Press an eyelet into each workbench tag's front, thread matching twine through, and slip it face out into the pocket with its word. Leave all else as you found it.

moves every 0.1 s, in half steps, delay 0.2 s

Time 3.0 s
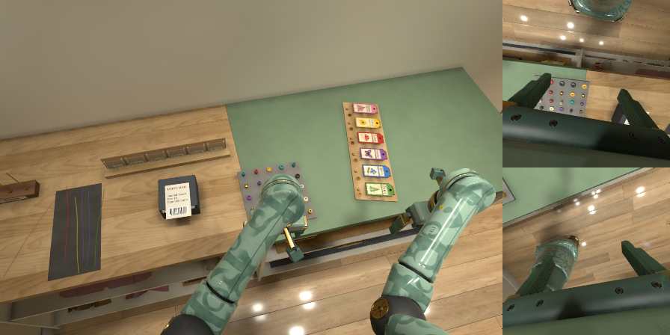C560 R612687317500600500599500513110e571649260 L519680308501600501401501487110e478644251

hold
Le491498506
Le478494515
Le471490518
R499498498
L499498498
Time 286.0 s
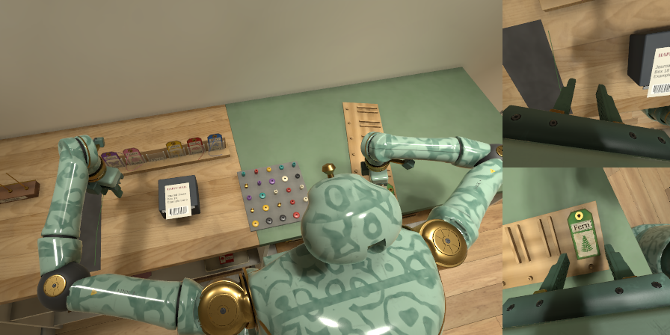C560 R609722368531595499495500400059e663664355 L400703343500600501599500489039e413660271

L443544454500476500500
L467540472500486500500
L487526490499494503500
hold
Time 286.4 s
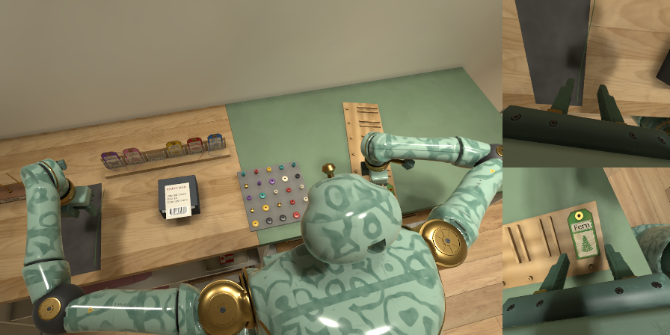C560 R609722368531595499495500400059e663664355 L385711332501600500599499510039e413663264

hold
hold
hold
hold
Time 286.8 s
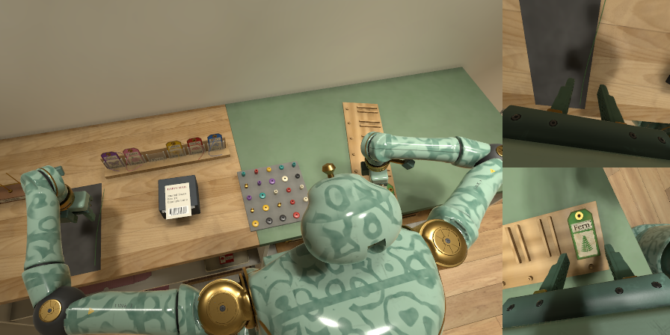C560 R609722368531595499495500400059e663663355 L384713331500600500599500512039e413664264

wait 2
R500512500500502500500 L500516500500500500471
R499526503500504500500 L500538500
R497536503 L500556500
R499536503500502500500 L501564497
R500532500 L501566497
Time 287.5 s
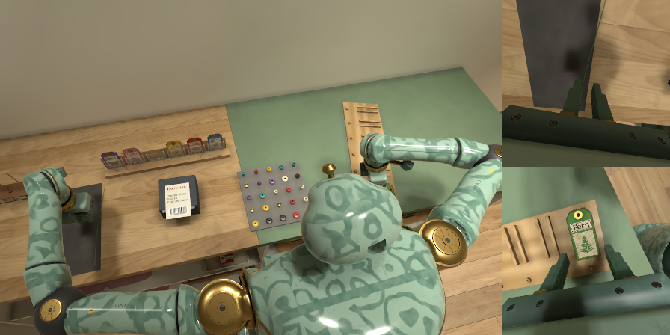C560 R609725369531595498493500400059e662666355 L384718331500600500599500512010e413665264

R500526500 L499562498
R500518500 L499548498
R500510500e499496503 L501534497
R499504498e499494503 L502520499
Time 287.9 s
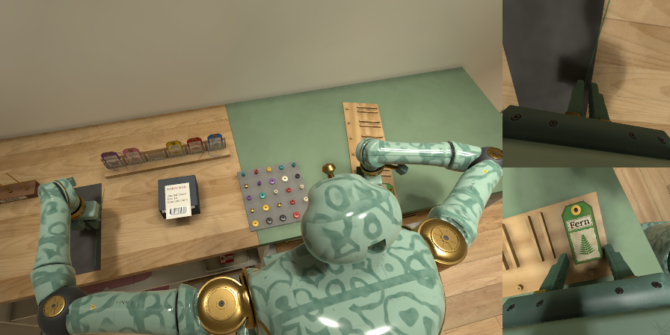C560 R609732369531595498493500400059e662669356 L384732331500600500599500512010e413667265

R499502498500500500481 L500514500
L500506500
L500504500
hold
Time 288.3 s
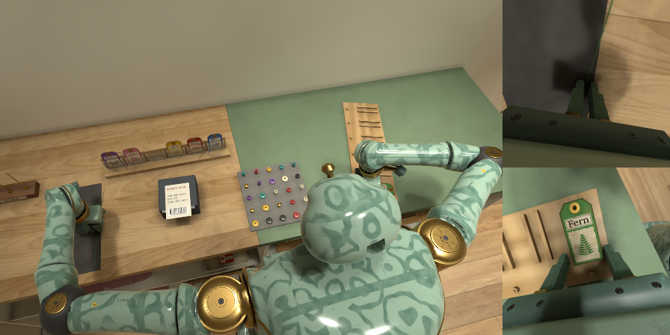C560 R609733369531595498493500400049e661669356 L384737331500600500599500512010e413668265

L500502500500502500500
L500502500500502500490
hold
hold
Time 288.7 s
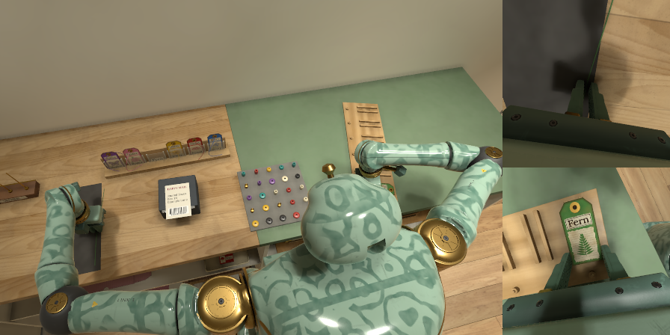C560 R609733369531595498493500400049e661669356 L384737331500600500599500511010e413668265

hold
hold
hold
hold
hold
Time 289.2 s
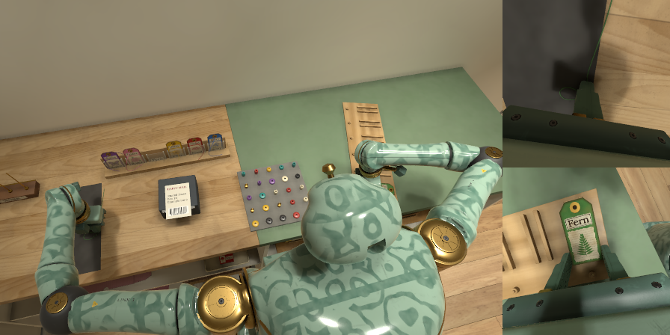C560 R609733369531595498493500400049e661669356 L384737331500600500599500511000e413668265

hold
hold
R500492500 L499480498
R500482500 L499454498
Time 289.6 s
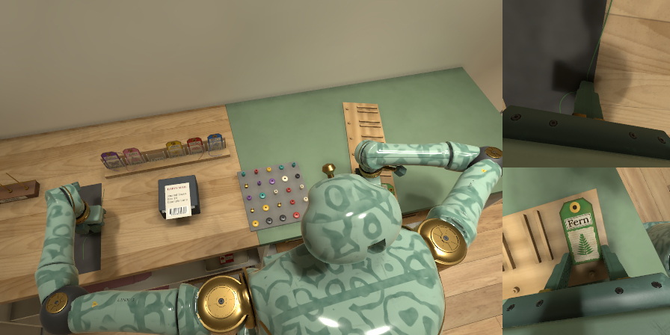C560 R609733369531595498493500400049e661669356 L384737331500600500599500511000e413668265

R502470499 L501426502
R499464498500502500500 L501412504
R483468496503516503500 L500410506
R465478494509532505500 L499420509
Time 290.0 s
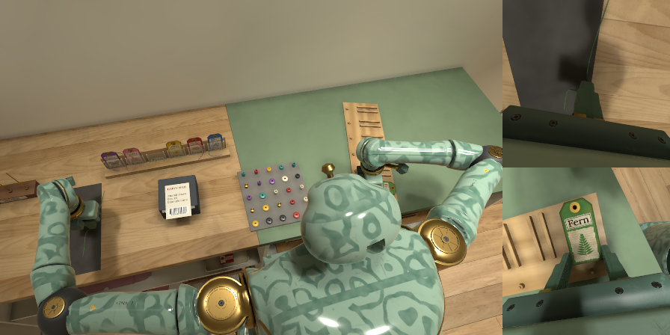C560 R609728369531595498492500400049e662666356 L384723331500600500599500511000e413666264

R444478490512552508500 L498436512e499478518
R428474488515566511500 L499448513
R418470488519574514500 L498458512
R418472488519576514500 L499466509
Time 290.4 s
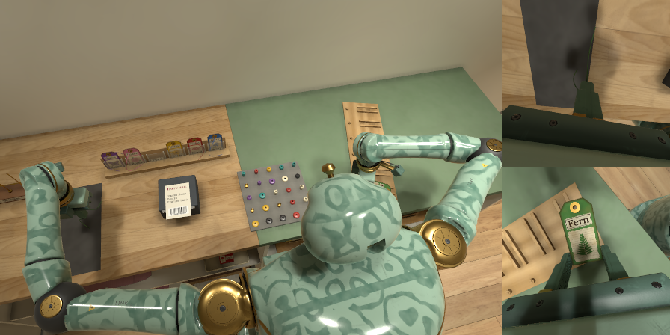C560 R598723367524597496459507409049e656661361 L384709334500600500599500511000e413662267

R418474488516578513500 L499468507
R418480488514578514500 L500468504
R417488486510578515500 L503476501499500498500
R417496486506578515500 L509482501500502496500
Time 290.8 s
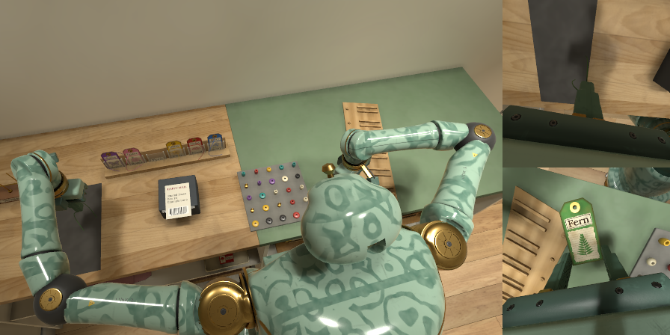C560 R580717365513599498416510446049e645654367 L384702335500600500599500511000e413660270

R417500486503580514500 L515480500500504496500
R417500486501580514500 L522476502500504496500
R416500489501580514500 L538472502500504494500
R416500489500578515500 L551470503500504494500
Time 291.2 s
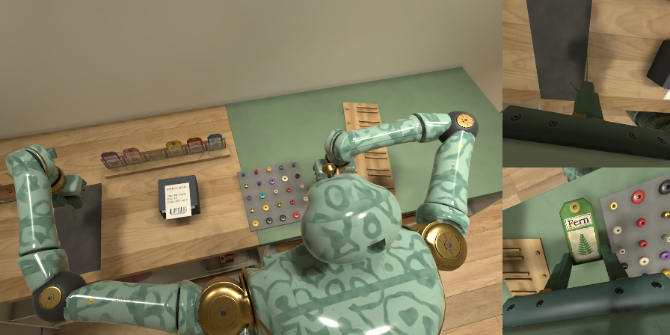C560 R563717362502600497400502501049e633650372 L387698336503600500600497509000e413659270

R418498488500580515500 L564470504501506493500
R418496488497580514500 L578472506501506493500
R418494488493578516500 L591472507499506492500
R415494487489578515500 L601470509499504492500
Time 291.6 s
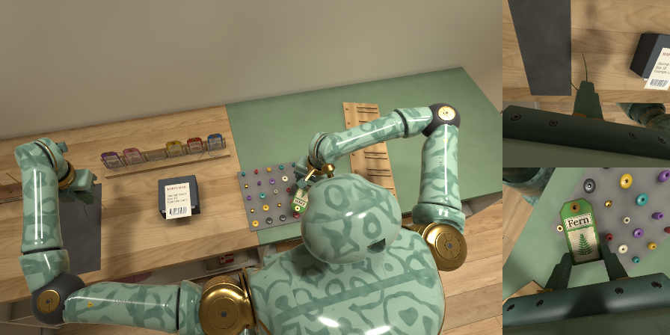C560 R545717360490600498417493555049e620646374 L400692337507600501600493505000e413658269

R418492488487578516500 L605470510501504491500
R418492488485578517500e444476494 L607470509501504491500
R418490488485576517500e442474491 L609470508501506491500
R423492490487572516500e444480490 L611470509500506494500
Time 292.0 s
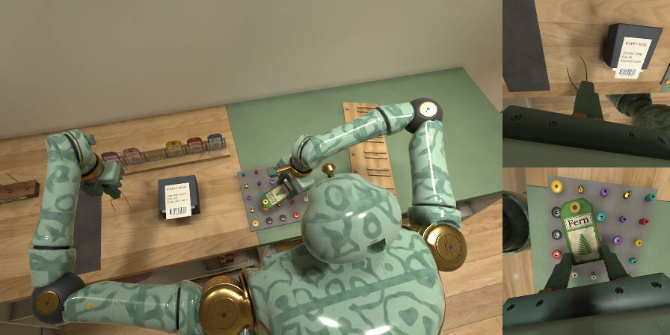C560 R528715357479598498460493592049e608642374 L421686338512599500599488502000e413657270

R439492492490556513500 L611472509500504494500
R459494495493540509500 L612472511501504491500
R478496498496522506500 L612472511501506491500
L610472510501506491500
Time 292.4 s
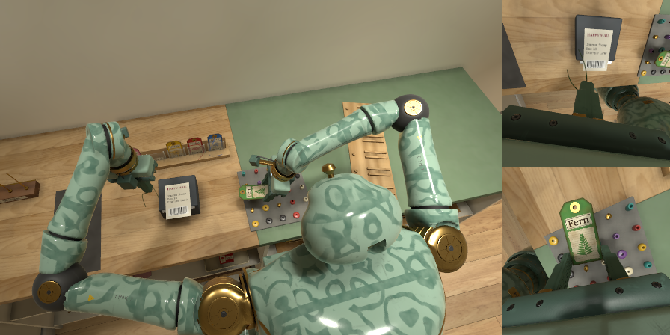C560 R515714356470595501502499600049e598639372 L444680340516599500599484498000e414654277

L607478509
L603484508500502494500e516486556
R502500499 L594492508
L583496508
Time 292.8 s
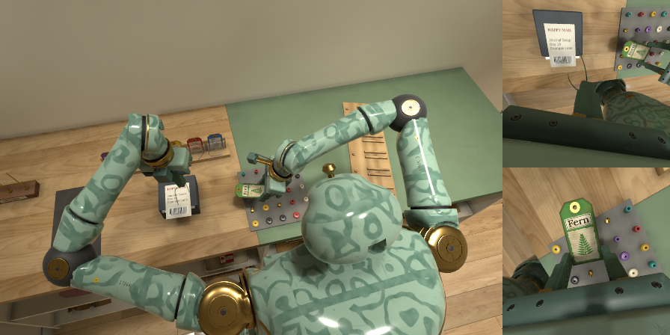C560 R514714355469595502505500600049e597638372 L465676342520598499598480495000e417652288

L569498507
L556498506
L539500501
L524500501
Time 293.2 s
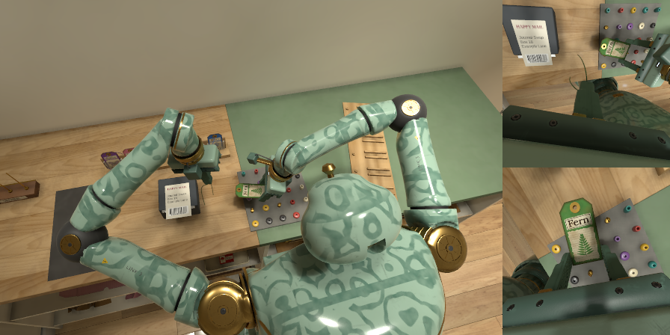C560 R514714356469595502505500600049e597639372 L480675343520598499598480495000e421651298

L515500500
L509498501
hold
hold
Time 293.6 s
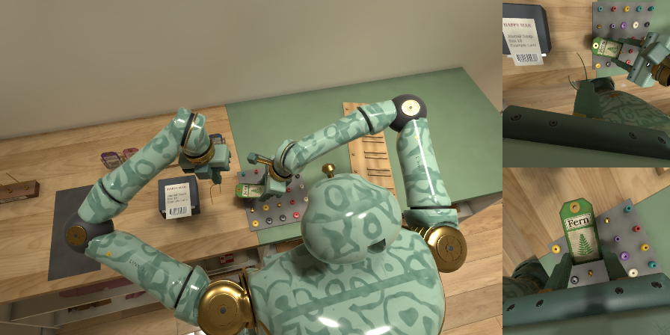C560 R514714356469595502505500600049e597639372 L484675344521598499598479495000e422651301

hold
hold
hold
hold
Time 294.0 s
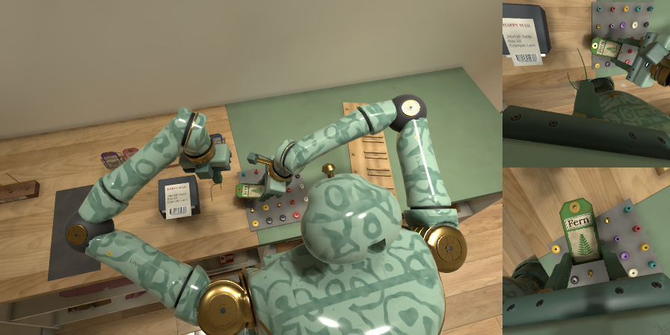C560 R514714356469595502505500600049e597639372 L484675344521598499598479495000e422651301

hold
hold
hold
hold
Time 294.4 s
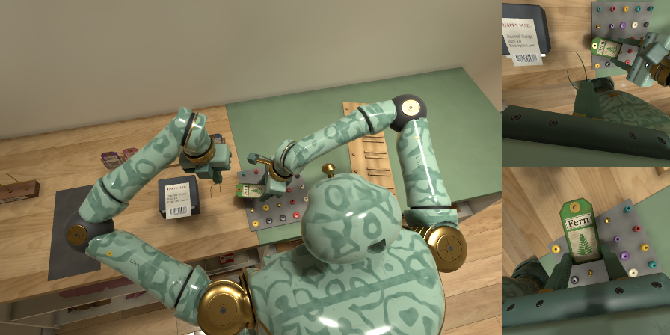C560 R514714356469595502505500600049e597639372 L484675344521598499598479495000e422651301

hold
hold
hold
hold
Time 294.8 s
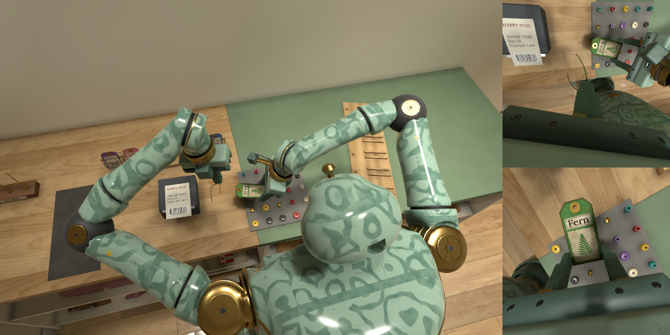C560 R514714356469595502505500600049e597639372 L484675344521598499598479495000e422651301

hold
hold
hold
hold
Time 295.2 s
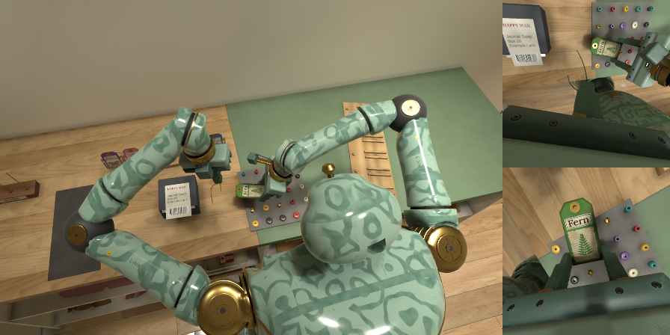C560 R514714356469595502505500600049e597639372 L484675344521598499598479495000e422651301

hold
hold
hold
hold
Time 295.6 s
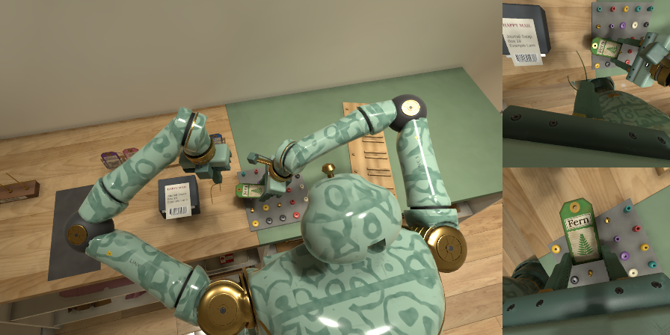C560 R514714356469595502505500600049e597639372 L484675344521598499598479495000e422651301

hold
hold
hold
hold
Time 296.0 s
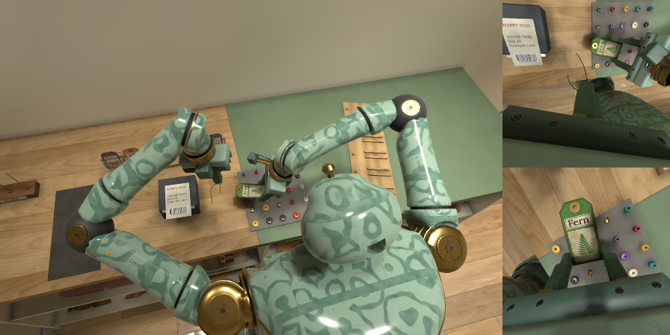C560 R514714356469595502505500600049e597639372 L484675344521598499598479495000e422651301

hold
hold
hold
hold
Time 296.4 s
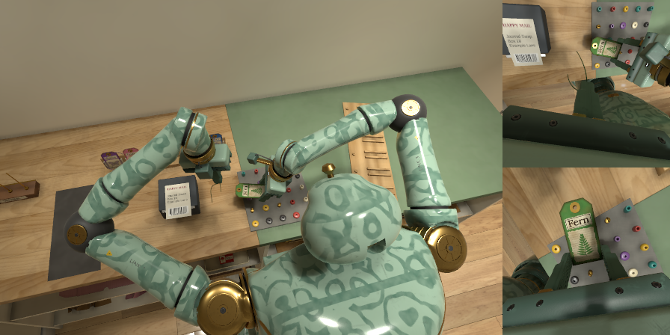C560 R514714356469595502505500600049e597639372 L484675344521598499598479495000e422651301

hold
hold
hold
R479498491
